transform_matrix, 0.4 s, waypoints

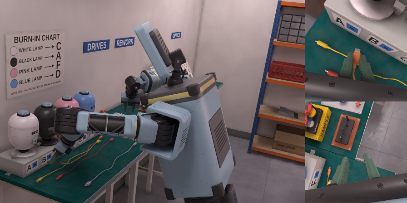R 474 -378 182, 22 -40 -89, -88 -48 0, 34. L 574 201 61, 49 15 -86, 29 -96 0, 16. Base. Camera -322 1352 807, 34 -90 -28, -92 -38 10
right matrix: 0.427 -0.878 0.217 0.474 -0.781 -0.479 -0.400 -0.378 0.455 0.001 -0.890 0.182; gripper: 0.034
left matrix: 0.825 0.289 0.486 0.574 0.249 -0.957 0.147 0.201 0.507 0.000 -0.862 0.061; gripper: 0.016
base: 0.000 0.000 0.000

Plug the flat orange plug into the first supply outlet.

right matrix: 0.427 -0.878 0.217 0.474 -0.781 -0.479 -0.401 -0.378 0.456 0.001 -0.890 0.182
left matrix: 0.861 0.040 0.507 0.580 0.030 -0.999 0.027 0.243 0.508 -0.008 -0.861 0.056; gripper: 0.000
